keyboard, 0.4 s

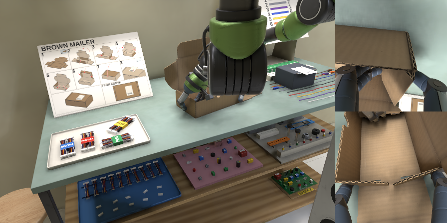R 221 419 928, -59 76 -27, -43 -1 90, 126, tips 0 -78 143, 12 74 147, -12 86 140. L 55 415 823, -16 91 37, -88 3 -47, 33, tips 0 26 145, 12 -25 147, -12 -24 146. Base. Camera 443, -4 47 88, 100 8 0

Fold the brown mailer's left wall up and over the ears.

R> x1 L> a6 s4 x26 thumb 0 -13 -6 index 0 11 -4 middle 0 9 -3
